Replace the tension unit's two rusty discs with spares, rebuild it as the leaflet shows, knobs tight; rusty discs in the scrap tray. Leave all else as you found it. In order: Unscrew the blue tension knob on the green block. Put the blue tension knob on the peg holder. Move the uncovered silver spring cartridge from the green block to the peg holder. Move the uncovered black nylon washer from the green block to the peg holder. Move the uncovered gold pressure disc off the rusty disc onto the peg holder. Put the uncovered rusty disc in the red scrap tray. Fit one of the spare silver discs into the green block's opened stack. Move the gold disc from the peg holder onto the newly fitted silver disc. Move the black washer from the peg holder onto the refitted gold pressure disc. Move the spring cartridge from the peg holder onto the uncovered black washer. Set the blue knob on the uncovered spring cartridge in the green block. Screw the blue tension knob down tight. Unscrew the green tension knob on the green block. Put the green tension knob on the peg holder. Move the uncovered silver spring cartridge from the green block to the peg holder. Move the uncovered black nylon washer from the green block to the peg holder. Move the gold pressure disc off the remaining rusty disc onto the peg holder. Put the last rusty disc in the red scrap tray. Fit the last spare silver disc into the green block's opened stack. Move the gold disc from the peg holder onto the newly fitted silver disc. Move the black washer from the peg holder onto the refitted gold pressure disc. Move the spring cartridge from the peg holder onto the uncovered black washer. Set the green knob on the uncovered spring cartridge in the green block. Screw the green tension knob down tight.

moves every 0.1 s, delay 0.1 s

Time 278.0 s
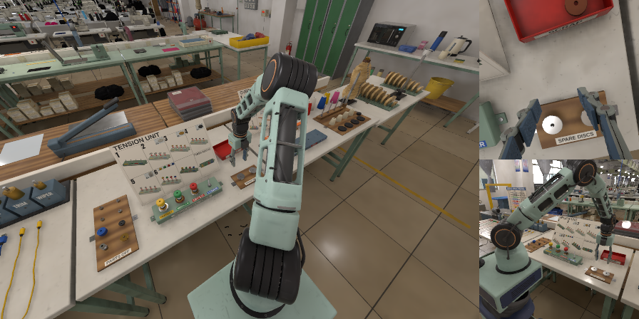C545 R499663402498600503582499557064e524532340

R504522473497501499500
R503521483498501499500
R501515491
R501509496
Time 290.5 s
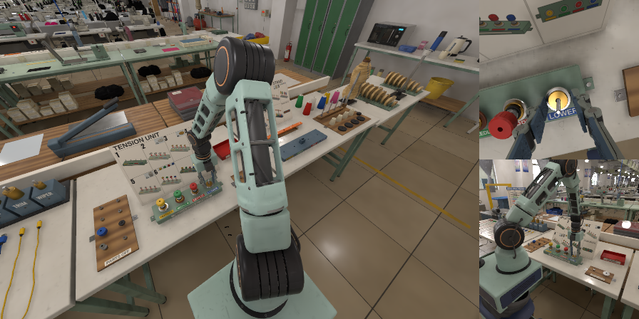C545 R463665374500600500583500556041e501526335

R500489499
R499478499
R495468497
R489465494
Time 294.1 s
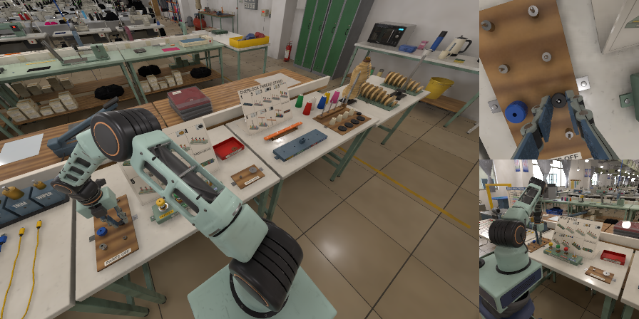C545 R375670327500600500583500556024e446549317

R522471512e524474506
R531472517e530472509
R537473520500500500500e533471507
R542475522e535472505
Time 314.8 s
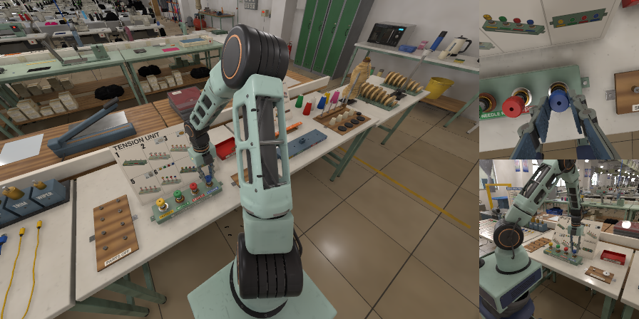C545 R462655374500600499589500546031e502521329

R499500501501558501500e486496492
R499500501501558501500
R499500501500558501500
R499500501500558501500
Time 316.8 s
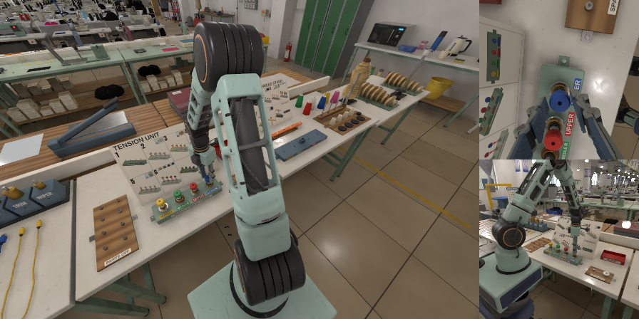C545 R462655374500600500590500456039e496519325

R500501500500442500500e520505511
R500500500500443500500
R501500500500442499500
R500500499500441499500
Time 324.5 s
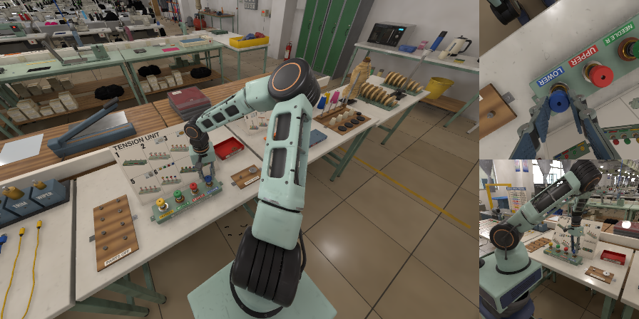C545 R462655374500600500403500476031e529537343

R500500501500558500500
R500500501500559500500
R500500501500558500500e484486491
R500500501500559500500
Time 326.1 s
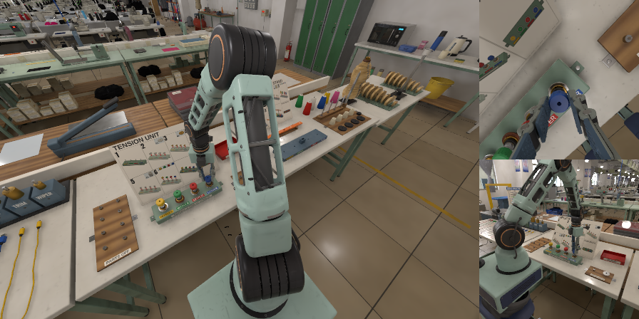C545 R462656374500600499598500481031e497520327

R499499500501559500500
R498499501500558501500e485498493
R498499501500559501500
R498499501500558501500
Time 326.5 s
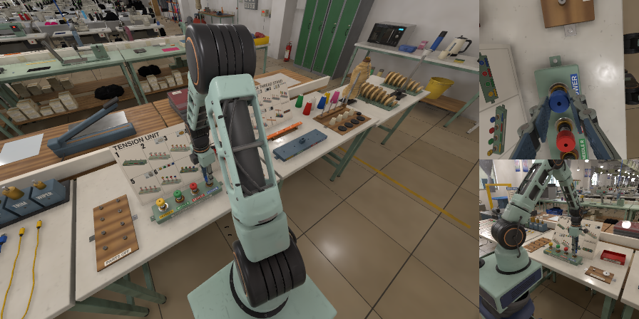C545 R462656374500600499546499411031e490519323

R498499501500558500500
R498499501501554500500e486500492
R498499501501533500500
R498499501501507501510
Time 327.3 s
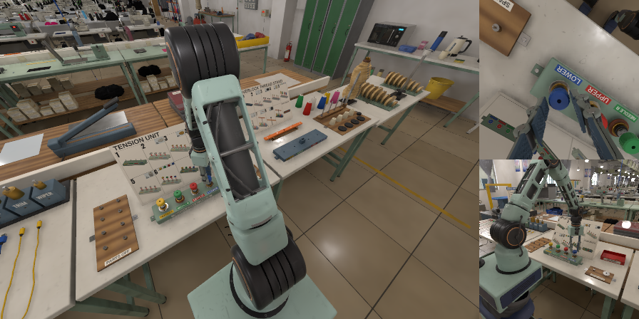C545 R462656374500600500510500401039e489519322

R501500500500441499500
R501500500500442500500
R500500499500443500500e520503510
R500501500500441499500
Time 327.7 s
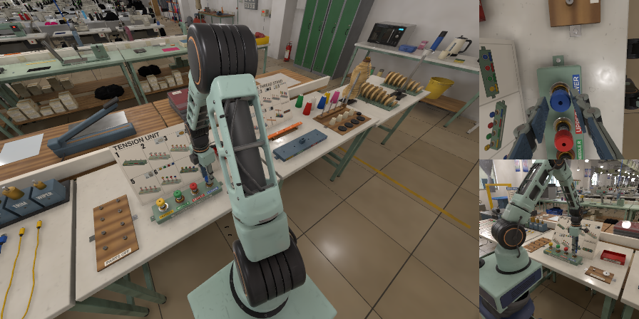C545 R462656374500600500584500446039e496520326

R500501500500441499500
R500500500500442500500
R500500500500441500500
R500500500500442499500e520507511
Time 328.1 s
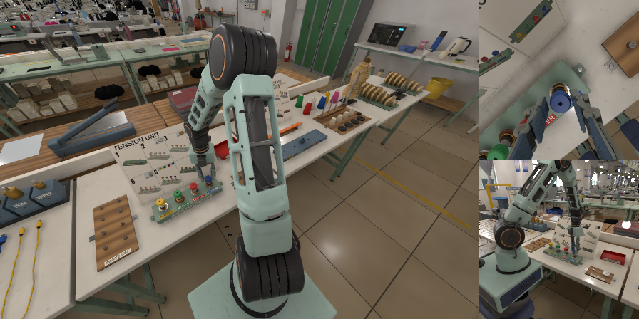C545 R462656374500600500598500522039e502521329

R500500500500441499500
R501500500500442500500
R500501500500443500500
R500501500500442499500
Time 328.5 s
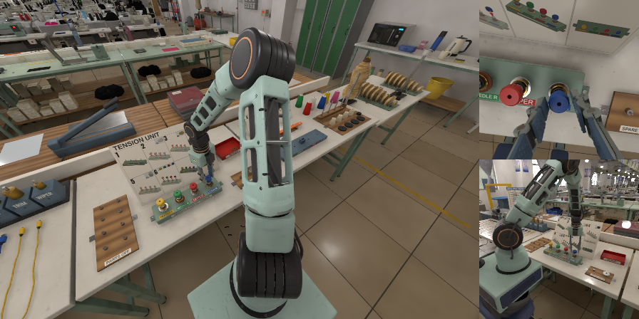C545 R462656374500600500533500594039e512525334

R500500500500442499500
R500500499500441499500e521513511
R500500500500442500500
R500501500499442500500
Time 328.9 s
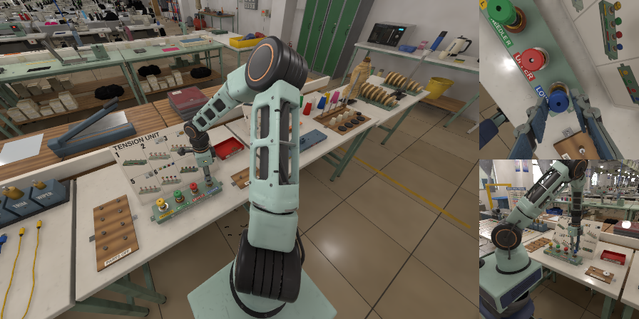C545 R462655374500600500457500590039e519528338

R500501500500442499500
R501501500500442499500
R501500499500441500500e519517509
R500500500500445500487
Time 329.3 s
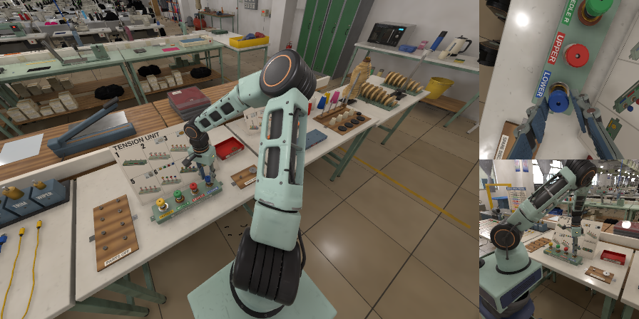C545 R462656374500600500401501512039e529537343

R500500500500467500500
R499500500500489500500
R500500500
hold
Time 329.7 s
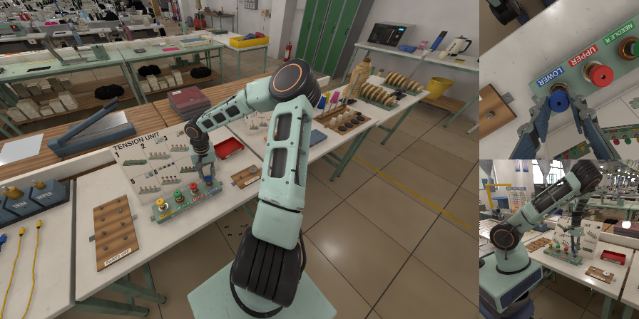C545 R462655374500600500404500471031e531539344

hold
R500500500500525500500
R500500500500550500500e487487494
R499500500500559500500
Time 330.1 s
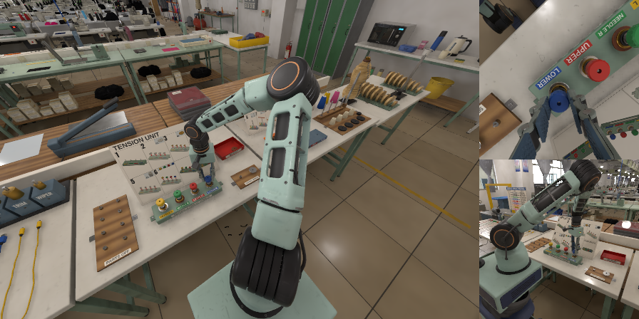C545 R462656374500600500400500507031e528536343

R499500500500559501500
R499500500500558501500
R499500500500558500500e483487491
R499500500500559500500
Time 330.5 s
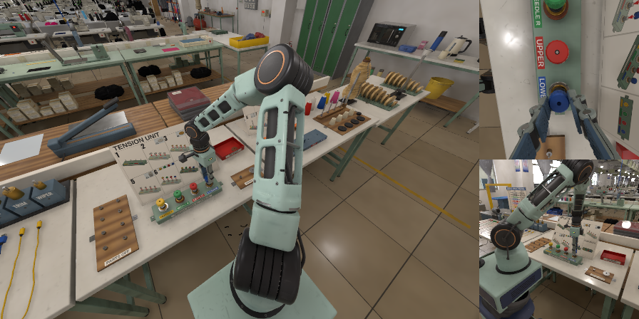C545 R462656374500600499435500576031e522531340

R499500500500559500500
R499500500500558500500
R499500501500559500500
R499500501500559500500e482492491
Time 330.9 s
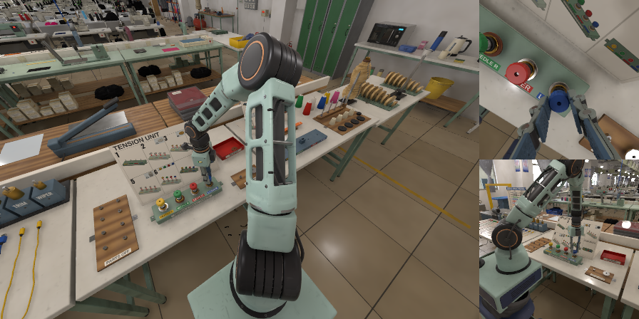C545 R462656374500600499530501596031e511525334

R499500501500559500500
R499499501501557500500
R499499501501559500500
R499499501500558501500e484495492
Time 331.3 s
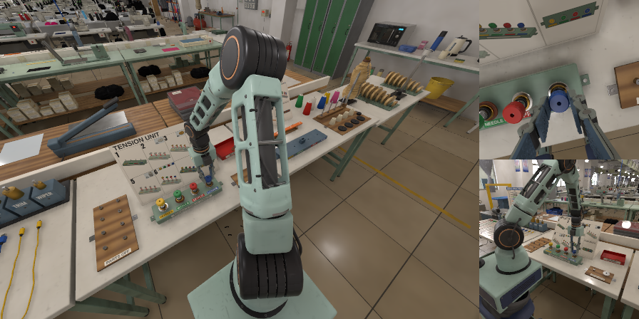C545 R462656374500600499593500536031e503521330

R499499501500558501500
R499499501501559500500
R498499501501559500500
R498499501501558501500e485497492
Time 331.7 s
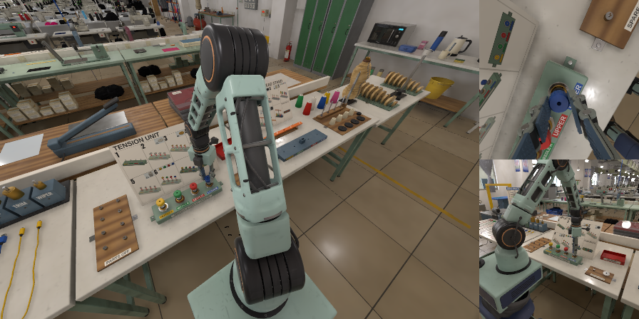C545 R462656374500600499586499449031e495520326

R498499501500558501500
R499499501500559501500
R498499501501559500500
R498499501501559500500
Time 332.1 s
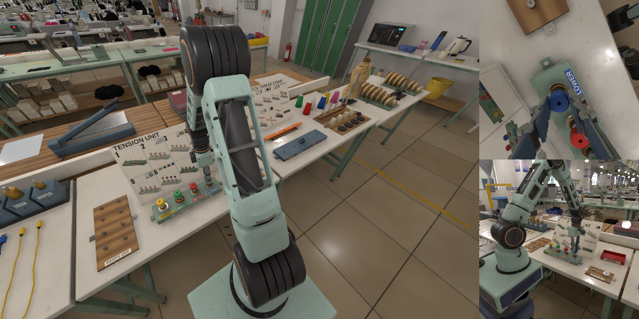C545 R462656374500600499515499401031e488519323

R498499501500554501500
R498499501501534501500
R498499501501507500510
R498499501500477500508e510500504
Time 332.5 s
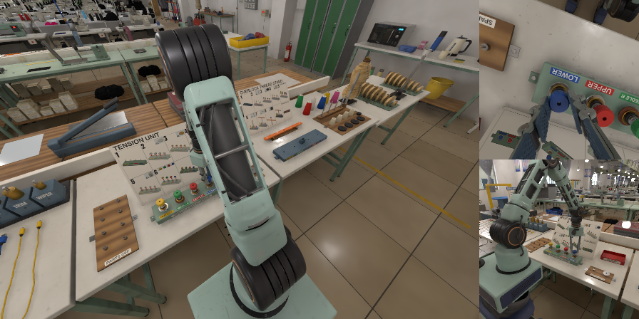C545 R462656374500600500465500406033e483519320

R500500500500453499500
R502501500500442499500
R500500499500441500500
R500500499500442500500
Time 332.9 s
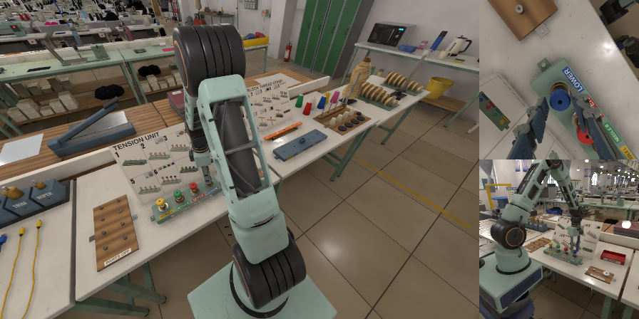C545 R462656374500600500543500410039e490519323

R501500500500442500500e520501510
R500501500500441499500
R501501500500441499500
R500500500500442500500
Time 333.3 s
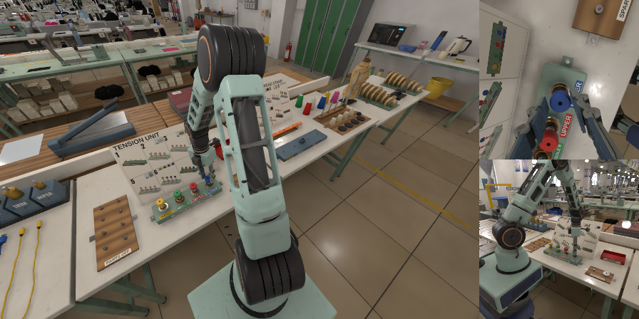C545 R462656374500600500594500466039e496520326

R500500500500442500500e521505510
R500500500500442499500
R500500500500441499500
R500500500500442500500
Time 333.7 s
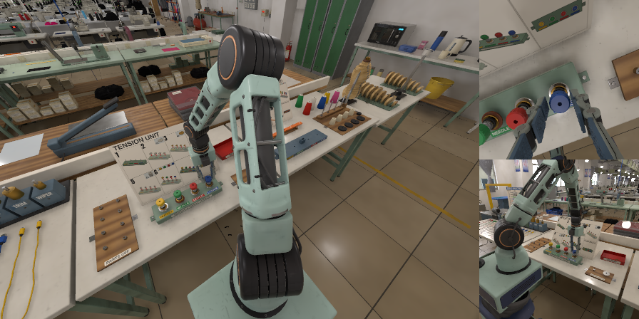C545 R462656374500600500578499562039e506522331

R501501500499443500500
R501501500500442499500e521510511
R500500500500442500500
R500500499500442500500
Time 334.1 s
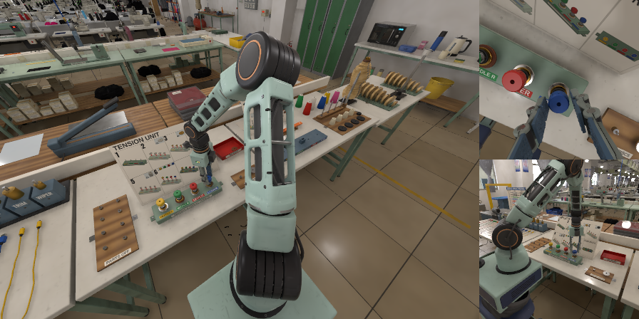C545 R462656374500600500512500599039e513525335

R500501500500442499500
R500501500500441499500
R500500500500442500500e520515510
R500500500500441500500
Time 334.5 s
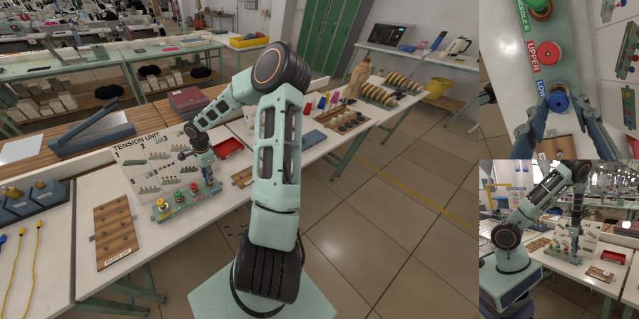C545 R462656374500600500423500564039e523532340

R500501500500441500500
R500501500500442500500
R500500499500445500487e516516509
R500500500500466499500
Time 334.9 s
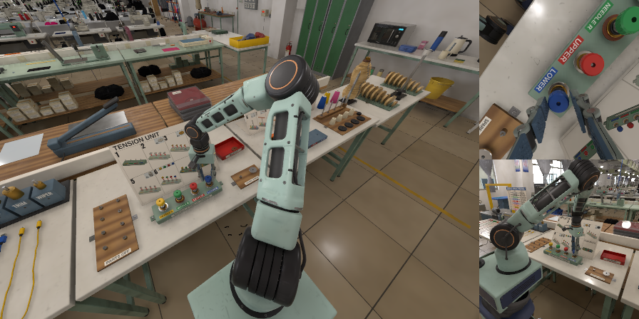C545 R462656374500600500400500491039e528537343

R500500500500488500500
hold
hold
hold
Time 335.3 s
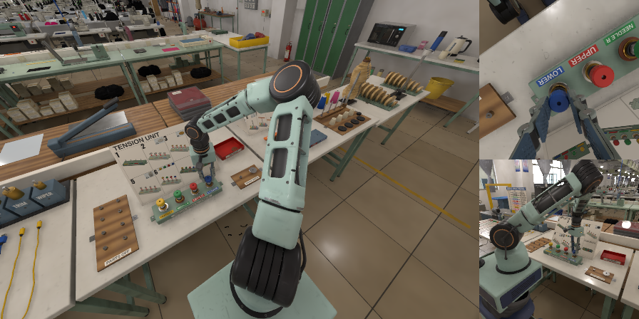C545 R462656374500600500404500471031e531540344

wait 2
R500500500500525500500
R500500500500549500500
R500500500500557500500e485486492
R499500500500557500500
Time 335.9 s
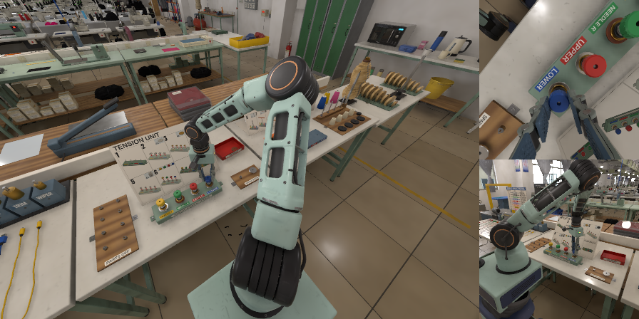C545 R462656374500600500400500507031e528536343

R499500500500557501500
R499500500500556501500
R499500500500557500500e483487491
R499500500500557500500
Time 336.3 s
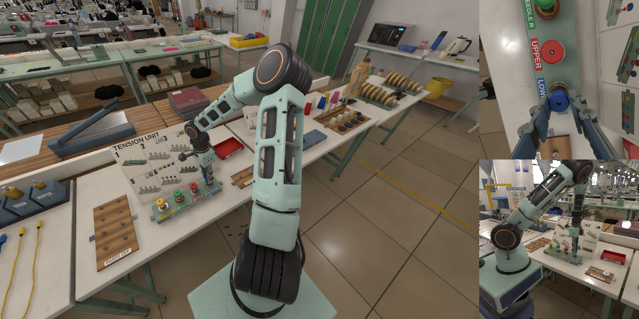C545 R462656374500600499451501587031e519529338

R499500500500558500500
R498500500500557500500
R498500501501557500500e482491491
R498499501501557500500
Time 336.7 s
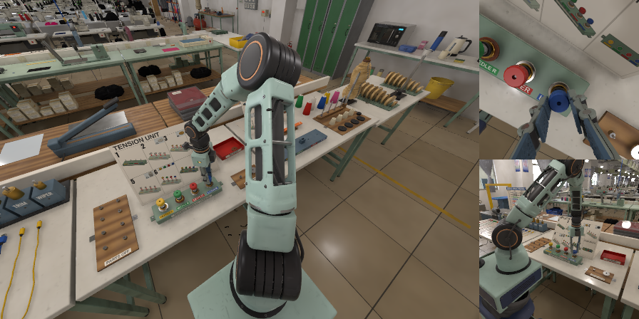C545 R462656374500600499525501597031e512525335

R498499501500557501500
R498499501501557501500
R498499501501557501500
R498499501500558501500
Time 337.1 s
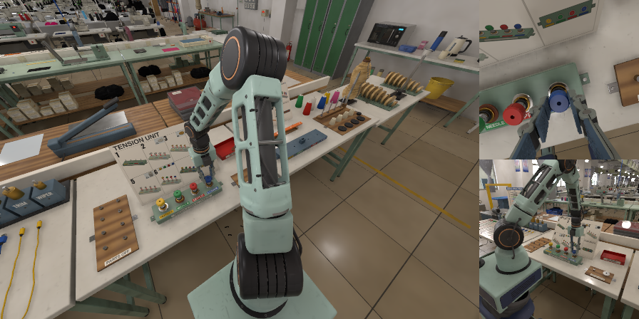C545 R462656374500600500595500533031e502521330

R498499501500557501500
R499499501501555501500e486497492
R499499501501550500500
R499499501500543501500
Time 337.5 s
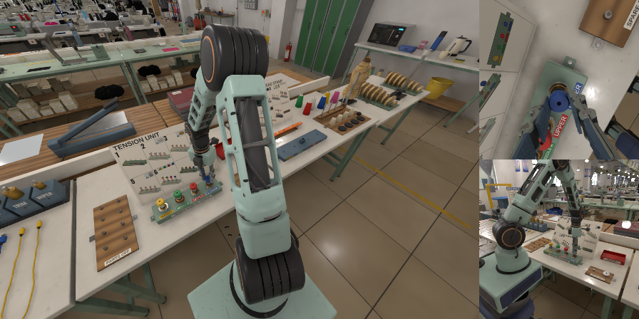C545 R462656374500600500587500450031e495520326

R498499501500534501500
R498499501500525500500
R499499501501514500500
hold
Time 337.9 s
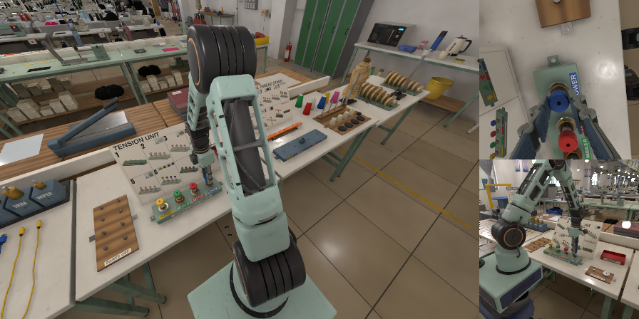C545 R462656374501600499556499417031e492520324

hold
R499499502500501501510
hold
hold
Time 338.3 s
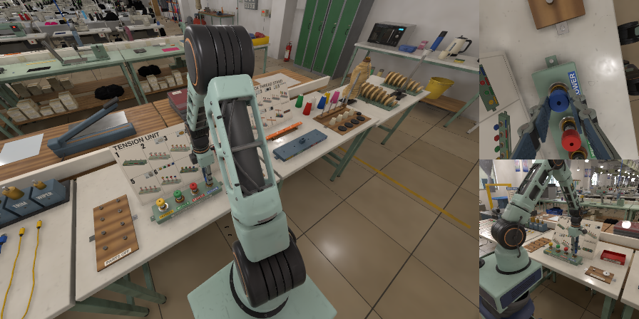C545 R462656374500600499554500416034e492520325

hold
R501499499
R501490499500503500500
R499481498500508500500
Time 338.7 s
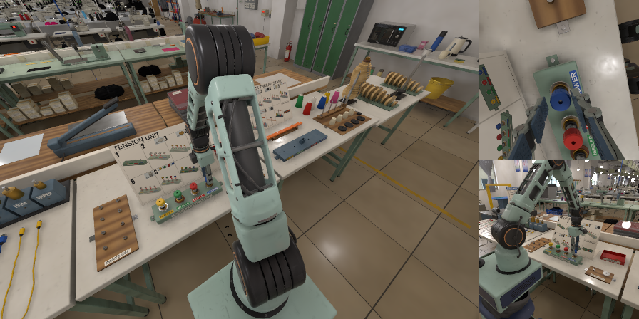C545 R462656374500600500554500416041e492519324

R491480494500512500500
R482484488500515500500
R473490483500516500500
R468495478500517500503
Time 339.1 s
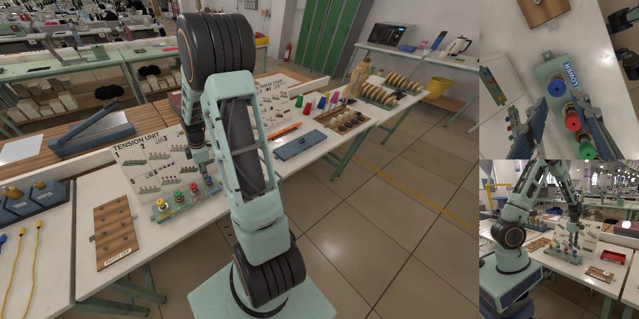C545 R457647370500600500536500407041e489515316

R464499475499516500500
R463502475499516500500
R463504476500517500500e481503492
R467505479500516500500
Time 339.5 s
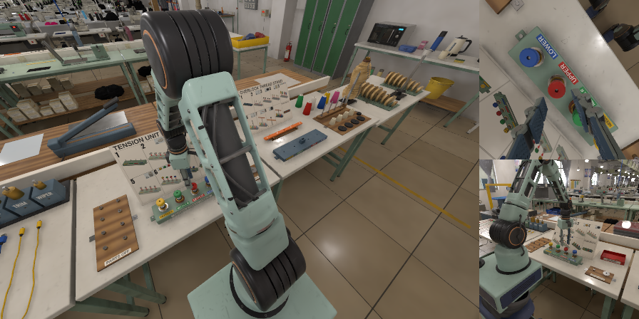C545 R441647360500600500511500401044e480515311

R475505483500513501500
R483505488500509501500
R492503494500505500500
hold
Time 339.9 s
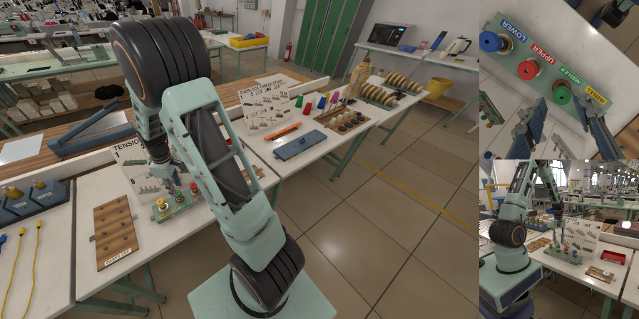C545 R432649353500600500494500400044e476517310

R500500500
hold
R500501500
R500507500
R501513500
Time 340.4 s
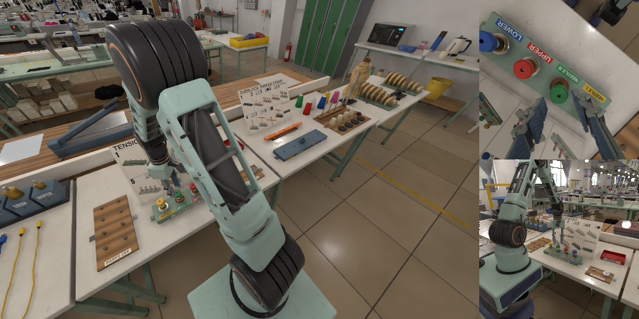C545 R431650353500600500493500400044e474517310

R501515499
R502513499500499500482
R501507500
hold
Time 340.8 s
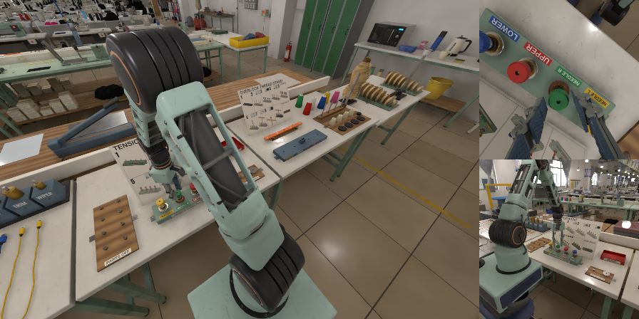C545 R432656353500600500494500400041e473519312

hold
hold
hold
R500499500500496500500
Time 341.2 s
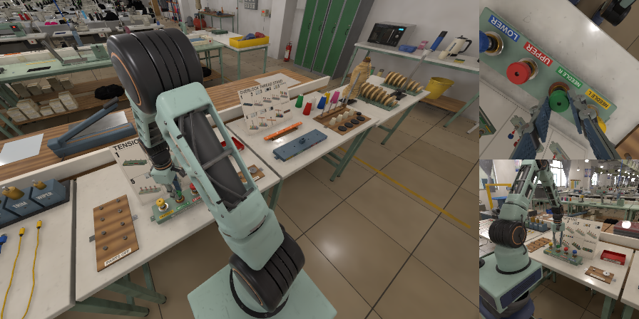C545 R432656353500600500494500400031e473519312

R500500500500476500500
R500500500500453500500
R500500500500443500500
R500500500500442500500
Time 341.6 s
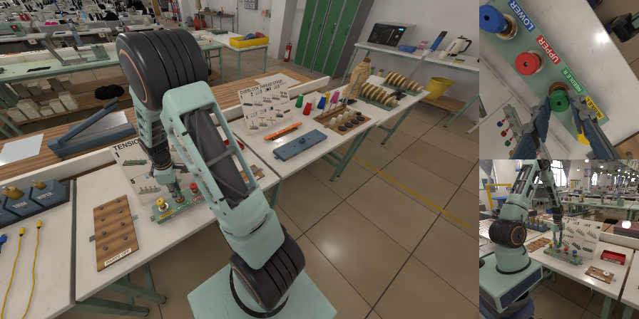C545 R432656353500600500530500405031e475520314

R500500500500441499500e516503516
R500500499500441499500
R500500499500442500500
R500500499500442500500
